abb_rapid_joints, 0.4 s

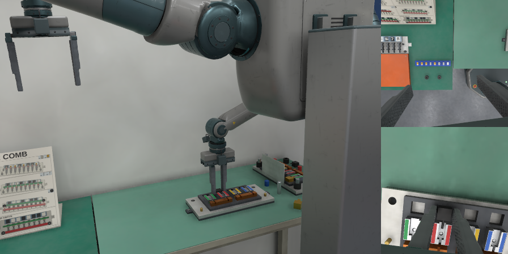R joints 61 19 -106 96 -122 70 -85, 480 -36 45, 0 0 -100, -14 -99 0, 32. L joints 9 108 1 117 110 -91 26, 401 529 534, 0 0 -100, 0 -100 0, 128. Torso joints 928. Base. Camera -500 593 608, 86 -45 -25, -48 -88 -5
T_ROB_R: MoveAbsJ [61.4,18.7,-106.1,95.8,-121.7,69.6,-84.9], vmax, fine, tool0;
T_ROB_R: g_MoveTo 32.4;
T_ROB_L: MoveAbsJ [9.4,107.7,0.8,117.3,110.3,-91.0,26.2], vmax, fine, tool0;
T_ROB_L: g_MoveTo 128.0;
Set_torso [928.1];
Set_base [0.0,0.0,0.0];

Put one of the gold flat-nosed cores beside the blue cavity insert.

T_ROB_R: MoveAbsJ [66.5,24.3,-104.5,105.9,-118.6,73.8,-83.2], vmax, fine, tool0;
T_ROB_L: MoveAbsJ [9.4,107.8,0.8,117.4,110.4,-91.0,26.3], vmax, fine, tool0;
Set_base [0.0,0.1,0.0];
